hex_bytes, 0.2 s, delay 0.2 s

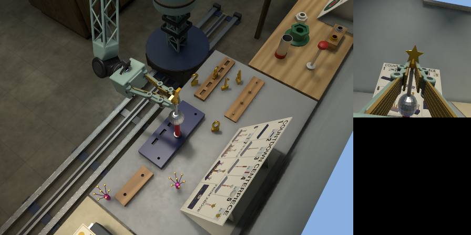R -46 792 505, 77 -18 -61, -62 1 -78, 17. Base. Camera 1077, -3 87 48, 100 4 0

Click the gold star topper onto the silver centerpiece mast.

7C37FF7F5800800800FF6800800800
